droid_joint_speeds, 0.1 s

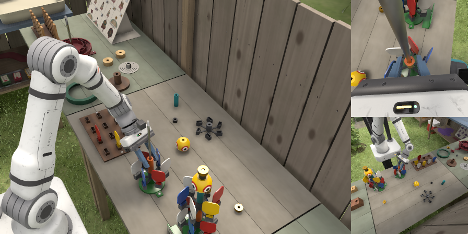R joints -27 24 127 -52 53 143, 460 51 982, 16 -62 -77, -97 -26 1, 34. Torso joints 541. Base. Camera 98 -665 1939, 40 61 -68, 84 -54 1

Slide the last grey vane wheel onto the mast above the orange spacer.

[-0.21, -0.20, -0.11, 0.30, 0.28, -0.20, 0.69, -0.001, 0.000, 0.000, 0.00]
